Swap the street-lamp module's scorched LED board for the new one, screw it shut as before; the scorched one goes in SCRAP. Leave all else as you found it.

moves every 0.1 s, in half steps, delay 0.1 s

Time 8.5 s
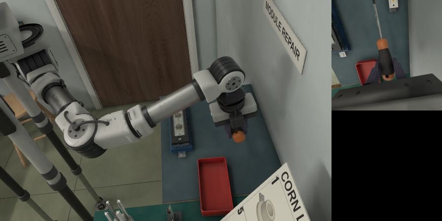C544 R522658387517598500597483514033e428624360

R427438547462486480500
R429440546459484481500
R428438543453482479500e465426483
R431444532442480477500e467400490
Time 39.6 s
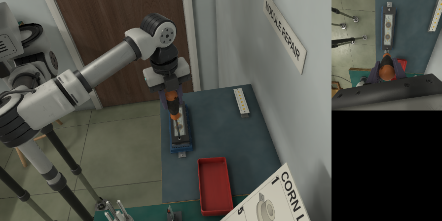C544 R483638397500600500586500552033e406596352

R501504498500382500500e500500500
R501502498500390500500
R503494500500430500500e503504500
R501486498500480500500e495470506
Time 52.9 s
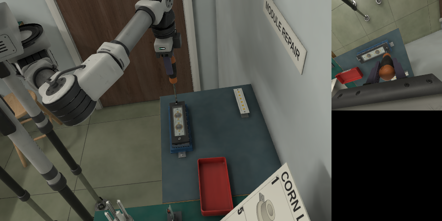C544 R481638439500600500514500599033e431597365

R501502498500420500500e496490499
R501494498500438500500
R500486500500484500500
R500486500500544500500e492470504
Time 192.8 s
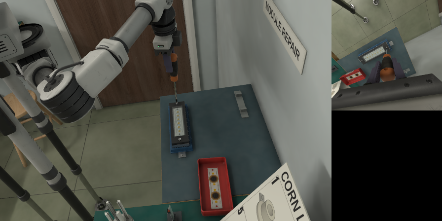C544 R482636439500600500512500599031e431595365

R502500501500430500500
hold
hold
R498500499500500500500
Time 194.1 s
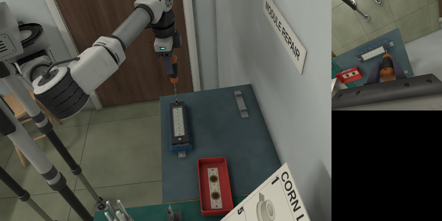C544 R482638439500600500525500597031e429590365

R498506499500618500500e490480503
R498506499500618500500e493488502
R497506500499618502500e500502500
R497506500499620502500e500498500
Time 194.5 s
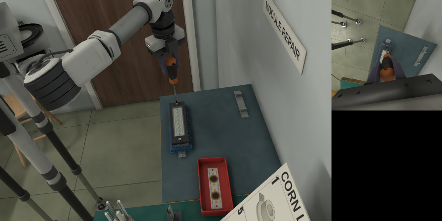C544 R481638439500600500594500534031e427585366

R497506500499618502500e501504498
R499506502500618500500e500500500
R499506502499618502500e503506500
R499506502499620502500e500496503
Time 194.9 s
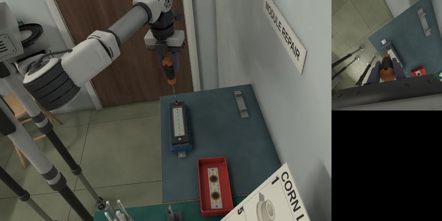C544 R481638439500600500587500450031e427585366

R498506503499620502500e503506500
R499506504499618502500e502498501
R500506503499618502500e506508499
R500506503500618500500e502498501
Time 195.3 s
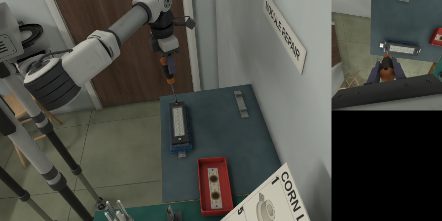C544 R481638439500600500529500404031e427585366

R500506503500618500500e504506501
R502506501500618500500e500500500
R503506502499620502500e504504501
R503506502499620502500e503498502
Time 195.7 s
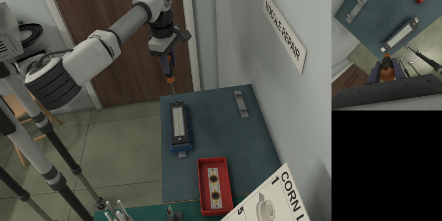C544 R481638440500600500446500416031e427585366

R502504501499610502500e506508499
R502496501500570500500e504512498
R500488500500520500500
R500486500500458500500
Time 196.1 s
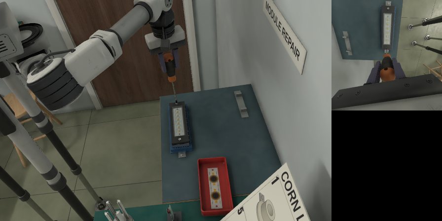C544 R481638440500600500403500474031e428586366

R498492499500410500500e507518495
R498500499500388500500e509528495
R498500499500382500500
R498500499500382500500
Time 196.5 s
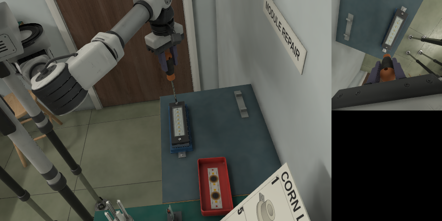C544 R481636440500600500430500428031e429590366

R500500500501384498500e502514497
R500500500501384498500e500508497
R498500499500382500500e498500499
R498500499500382500500e498500499
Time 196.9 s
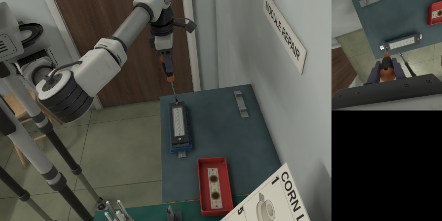C544 R481636439501600500509500400031e431594365

R500500497500382500500e496492499
R500500497500382500500e497496500
R501500498500384500500e502504501
R503500500500384500500e500500500
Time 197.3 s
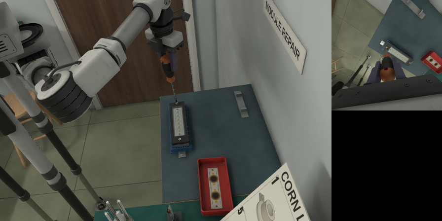C544 R481636439500600500588499452031e430594365

R503500500502382501500e504506501
R501498498500382500500e498498499
R503500500500382500500e502500501
R503500500500382500500e500494503
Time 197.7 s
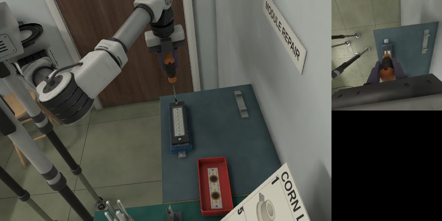C544 R481636439500600500597500525031e430594365

R502500501500382500500e502500501
R502498501500384500500e502498501
R502500501500384500500e502498501
R502500501500382500500e504506501
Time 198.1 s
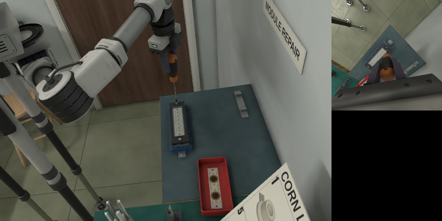C544 R482636439500600500534500594031e431594365

R500500503500390500500e499492502
R500500503500430500500
R500498500500474500500
hold
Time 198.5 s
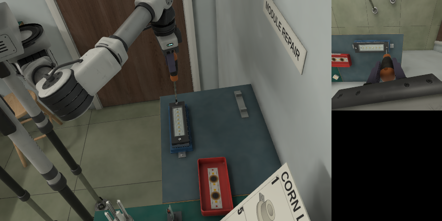C544 R482637439500600500471500596031e431594365

hold
R500510500
R500518500500508500500
R500514500500548500500
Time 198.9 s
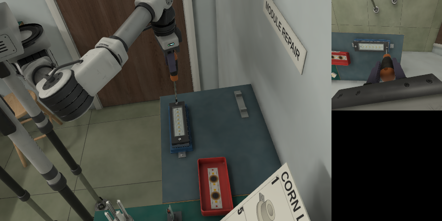C544 R482638439500600500471500596031e431594365

R500506497500592500500e486466502
R500506497500612500500
R500506497500618500500
R498506499500620500500e488472503
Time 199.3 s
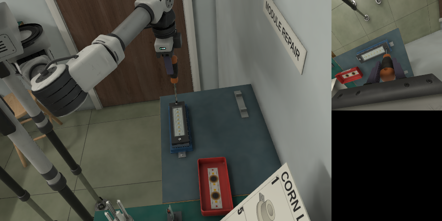C544 R482638439500600500525500597031e429589366

R498506499500620500500e494490501
R497506500499618502500e498500499
R497506500500618500500e498502499
R497506500500618500500e498502499
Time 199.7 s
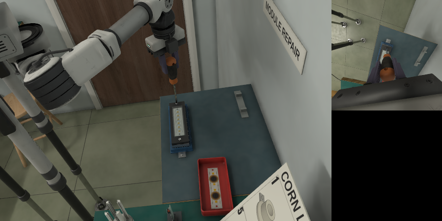C544 R481638439500600500590500544031e427585366

R497506500500618500500e500502500
R499506502499620502500e501504498
R499506502499620502500e503504500
R499506502500618500500e500502500
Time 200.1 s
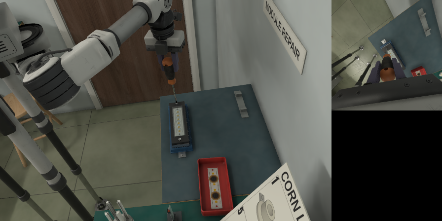C544 R481638439500600500592500460031e427585366

R499506502500618500500e500500500
R500506503500618500500e502500501
R500506503499620502500e503500502
R500506503500620500500e503502502
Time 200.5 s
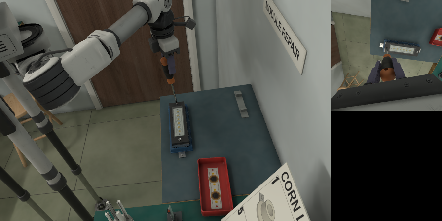C544 R481638439500600500529500404031e427585366

R500506503500618500500e502500501
R503506502500618500500e503504500
R503506502500618500500e504504501
R503506502500620500500e503504500
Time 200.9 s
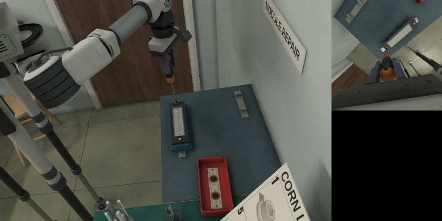C544 R481638440500600500437500422031e427585366

R502504501500612500500e501506498
R502496501500570500500
R500488500500518500500
R500486500500458500500
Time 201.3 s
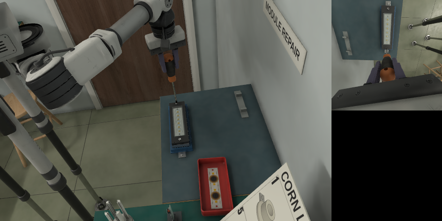C544 R481638440500600500403500474031e428585367

R498494499500410500500
R498500499500388500500e511534493
R498500499500384500500
R498498499500382500500
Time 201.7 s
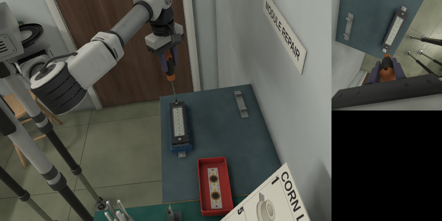C544 R481637440500600500431500428031e429589366

R498500499500382500500e508528496
R498500499500384500500e500506497
R498500499500384500500e500506497
R500500497502382501500e497494500
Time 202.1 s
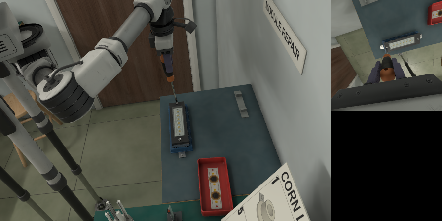C544 R481636439500600499520499402031e431594365

R501500498502382501500
R501500498501382498500e497496500
R501500498501382498500e498502499
R501500498500384500500e500498500
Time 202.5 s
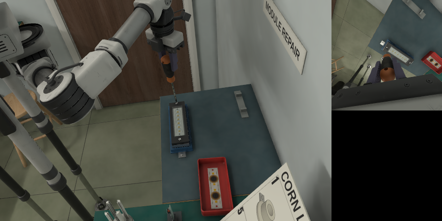C544 R481637439500600500588500452031e430594365

R503500500500384500500e502498501
R503500500500382500500e501506498
R503500500500382500500e500500500
R502500501500382500500e503502502
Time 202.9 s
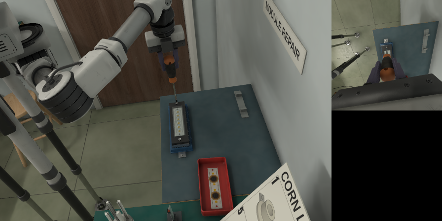C544 R481637439500600500593500536031e431595365

R502498501500382500500e499492502
R502500501500382500500e502500501
R502498501500384500500e502498501
R502500501500384500500e502500501
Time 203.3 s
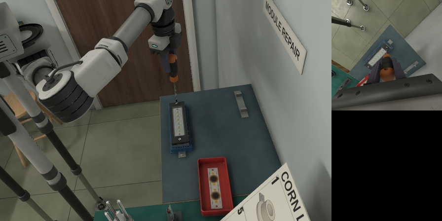C544 R482637439500600500543500590031e431594365

R502500501500390500500
R499500502500430500500
R500500500500474500500
hold
